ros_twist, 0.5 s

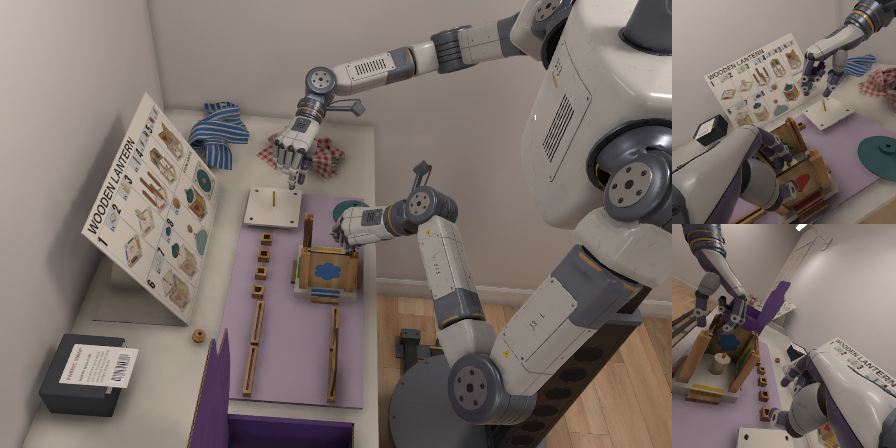R 531 -197 152, 7 42 -90, 33 85 42, 19, tips 15 23 125, 15 71 125, 7 44 74, -10 40 66, -21 39 59. L 400 -54 140, 8 -27 -96, -99 8 -11, 23, tips 15 -28 124, 24 -66 125, 6 -66 126, -10 -40 66, -21 -39 59. Base. Camera 476 733 997, -3 -69 -72, -100 -4 8

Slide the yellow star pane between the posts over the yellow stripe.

right_twist: {linear: {x: 0.000, y: 0.000, z: 0.000}, angular: {x: 0.00, y: 0.00, z: 0.00}}
right_gripper: {position: 0.019}
right_thumb: {thumb_x: 0.000, thumb_y: 0.000, thumb_z: 0.000}
right_index: {index_x: 0.000, index_y: 0.000, index_z: 0.000}
right_middle: {middle_x: 0.000, middle_y: 0.000, middle_z: 0.000}
right_ring: {ring_x: 0.000, ring_y: 0.000, ring_z: 0.000}
right_little: {little_x: 0.000, little_y: 0.000, little_z: 0.000}
left_twist: {linear: {x: 0.013, y: 0.125, z: 0.092}, angular: {x: 0.31, y: 0.01, z: 0.06}}
left_gripper: {position: 0.024}
left_thumb: {thumb_x: 0.000, thumb_y: 0.000, thumb_z: 0.000}
left_index: {index_x: 0.000, index_y: 0.000, index_z: 0.000}
left_middle: {middle_x: 0.000, middle_y: 0.000, middle_z: 0.000}
left_ring: {ring_x: 0.000, ring_y: 0.000, ring_z: 0.000}
left_little: {little_x: 0.000, little_y: 0.000, little_z: 0.000}
cmd_vel: {linear: {x: 0.000, y: 0.000}, angular: {z: 0.000}}
